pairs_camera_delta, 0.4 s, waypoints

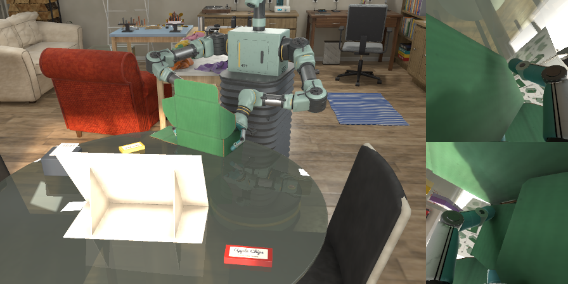R -142 -15 1824, -24 92 -31, 92 13 -36, 0, tips 0 -11 145, 4 3 145, -6 1 146. L 61 17 1720, -41 88 -24, 79 22 -57, 37, tips 0 26 146, 23 -13 147, -23 -13 147. Base. Camera 762, -2 -91 -41

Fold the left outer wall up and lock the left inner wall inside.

R: position x=+0 y=+2 z=+2 rotation rx=-0.1 ry=-0.3 rz=-0.5 grip=+1 thumb thumb_x=+0 thumb_y=-1 thumb_z=+0 index index_x=+1 index_y=+0 index_z=+0 middle middle_x=-1 middle_y=+0 middle_z=+0 | L: position x=+0 y=+18 z=+9 rotation rx=-0.5 ry=-1.3 rz=+1.8 grip=-10 thumb thumb_x=+0 thumb_y=-4 thumb_z=+0 index index_x=-6 index_y=+3 index_z=+0 middle middle_x=+5 middle_y=+3 middle_z=+0 | base forward=+0 left=+0 turn_left=+0.0
